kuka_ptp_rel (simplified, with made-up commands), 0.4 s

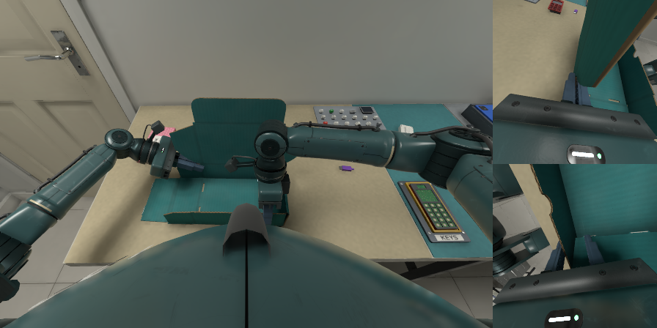R joints 67 25 -89 104 84 -91 -9, 326 -50 53, -28 -1 -96, 96 -3 -28, 37. L joints 29 39 -37 81 110 -70 -82, 466 136 60, 0 -89 -45, -100 -1 1, 2. Torso joints 415. Base. Head 0 52. Camera 102 0 536, 62 0 -79, 0 -100 0

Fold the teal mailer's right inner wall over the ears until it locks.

R: PTP_REL {A1 -1.41, A2 0.83, A3 -0.27, A4 -4.80, A5 7.59, A6 -2.66, A7 -4.48}
R: GRIP(26.8)
L: PTP_REL {A1 0.00, A2 0.13, A3 0.04, A4 0.28, A5 0.02, A6 0.02, A7 0.19}
L: GRIP(0.5)
SET_torso({t1 -1.1})
